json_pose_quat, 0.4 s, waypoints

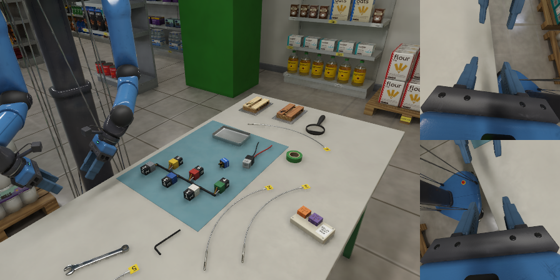R 392 -214 95, 0 57 -82, 100 0 0, 48. L 393 -106 95, 0 -70 -72, -100 0 0, 46. Base. Camera 1300 -225 693, -70 49 -52, 59 80 -4
{"right": {"position": [0.392, -0.214, 0.095], "rotation": [0.214, -0.675, -0.674, -0.212], "gripper": 0.048}, "left": {"position": [0.393, -0.106, 0.095], "rotation": [0.265, 0.655, -0.656, 0.265], "gripper": 0.046}, "base": [0.000, 0.000, 0.000]}

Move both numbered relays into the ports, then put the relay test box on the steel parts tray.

{"left": {"position": [0.394, -0.107, 0.095], "rotation": [0.265, 0.654, -0.656, 0.266]}, "base": [0.007, 0.012, 0.010]}
